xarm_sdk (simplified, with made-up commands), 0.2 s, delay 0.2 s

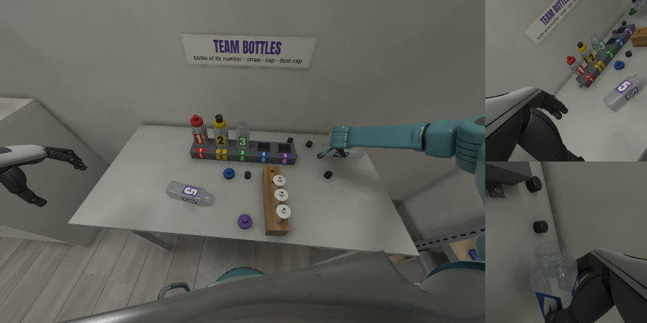R 530 -524 94, -13 -59 -79, 98 -21 0, 50, tips 15 13 124, 21 78 126, 4 79 126. L 397 373 293, 0 0 -100, -90 43 0, 85, tips 15 3 124, 21 -97 125, 4 -97 125. Base. Camera 128 -14 621, 61 -11 -79, -18 -98 0
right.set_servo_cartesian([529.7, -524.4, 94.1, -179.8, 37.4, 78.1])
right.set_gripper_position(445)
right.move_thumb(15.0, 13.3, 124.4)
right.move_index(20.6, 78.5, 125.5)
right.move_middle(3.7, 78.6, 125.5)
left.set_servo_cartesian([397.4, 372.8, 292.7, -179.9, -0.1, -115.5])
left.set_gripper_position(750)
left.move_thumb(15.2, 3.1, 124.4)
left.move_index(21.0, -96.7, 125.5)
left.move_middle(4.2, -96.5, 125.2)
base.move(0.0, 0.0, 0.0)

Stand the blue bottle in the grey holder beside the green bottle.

right.set_servo_cartesian([548.6, -465.3, 130.6, -179.1, 20.7, 77.4])
right.set_gripper_position(315)
right.move_thumb(15.7, 38.2, 119.6)
right.move_index(20.2, 63.2, 123.3)
right.move_middle(4.1, 68.4, 123.3)
left.set_servo_cartesian([397.2, 373.0, 292.8, -179.9, -0.1, -115.5])
left.set_gripper_position(748)
left.move_thumb(15.5, 2.8, 124.8)
left.move_index(21.0, -96.8, 125.5)
left.move_middle(4.2, -97.1, 125.2)
base.move(0.3, 0.2, 0.0)
